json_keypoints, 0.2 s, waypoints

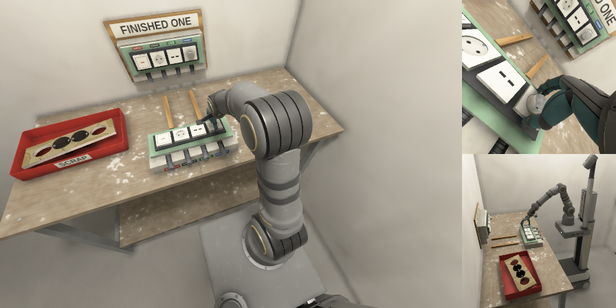R 535 19 91, -2 -4 -100, 100 -1 -2, 53, tips 13 8 104, 20 73 105, 5 74 105. Base. Camera 8 134 642, 54 -19 -82, -34 -94 0
{"arm": {"points": [537.5, 23.5, 211.0, 498.5, 19.0, 92.0, 571.0, 18.5, 90.4], "thumb": [13.2, 8.2, 104.2], "index": [19.7, 73.1, 105.5], "middle": [5.4, 73.6, 105.5]}, "base": [0.0, 0.0, 0.000]}

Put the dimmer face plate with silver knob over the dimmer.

{"arm": {"points": [539.3, 18.2, 209.9, 508.6, 19.1, 90.4, 566.2, 18.2, 89.5], "thumb": [17.8, 47.1, 93.1], "index": [18.1, 51.5, 102.4], "middle": [4.6, 53.0, 100.9]}}
